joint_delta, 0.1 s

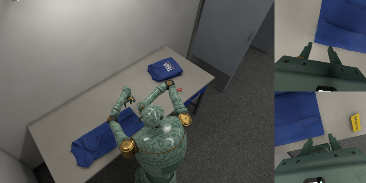R joints 123 15 -107 122 125 -85 117, 368 -26 890, 0 -1 -100, 17 -99 1, 54. L joints 88 4 -62 70 118 -140 -59, 582 21 893, -1 1 -100, -17 99 1, 54. Torso joints 219. Base. Camera -379 385 2342, 57 -28 -77, -47 -88 -3

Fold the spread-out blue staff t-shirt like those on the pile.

R475501491499465516499500 L481489501485466511481500 B500500500
